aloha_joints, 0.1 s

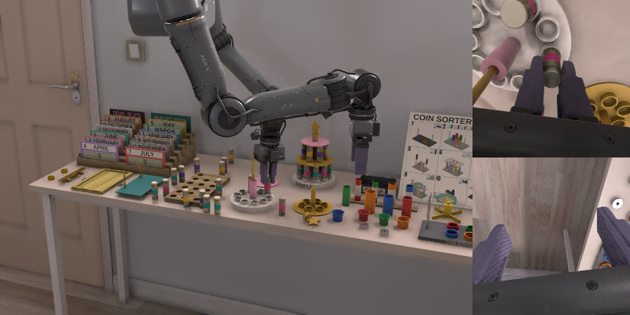R joints 13 -4 -21 89 6 -103 16, 483 -87 287, 0 0 -100, 0 100 0, 94. L joints -6 46 -39 90 -46 -43 23, 231 317 79, -4 -2 -100, 89 45 -4, 19. Torso joints 786. Base. Camera 309 -1626 824, -9 94 -32, 100 9 -1
[-0.112, 0.800, -0.679, 1.570, -0.794, -0.750, 0.400, 0.20, 0.235, -0.067, -0.372, 1.547, 0.109, -1.791, 0.271, 1.00, 0.786, 0.000, 0.000, 0.000]

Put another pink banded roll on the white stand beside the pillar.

[-0.109, 0.795, -0.683, 1.558, -0.786, -0.746, 0.391, 0.31, 0.234, -0.067, -0.372, 1.547, 0.109, -1.791, 0.270, 1.00, 0.786, 0.000, 0.000, 0.000]
